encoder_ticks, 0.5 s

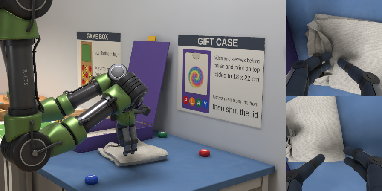R joints -14 -6 124 48 -93 115, 414 -26 65, 11 20 -97, 2 -98 -20, 38, tips 0 -28 146, 12 27 147, -12 27 146. L joints -7 3 113 38 -102 118, 466 111 40, -1 3 -100, 14 -99 -3, 12, tips 0 15 146, 12 -14 147, -12 -14 147. Torso joints 578. Base. Camera -57 -1355 454, 37 92 -16, 93 -37 0
1883,1978,3454,2594,995,3356,38,0,-28,146,12,27,147,-12,27,146,1968,2081,3339,2477,886,3390,12,0,15,146,12,-14,147,-12,-14,147,578,0,0,2048

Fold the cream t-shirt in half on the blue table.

1883,1979,3454,2594,995,3356,38,0,-28,146,12,27,146,-12,27,147,1967,2074,3327,2477,898,3374,12,0,15,146,12,-14,147,-12,-14,147,578,0,0,2048
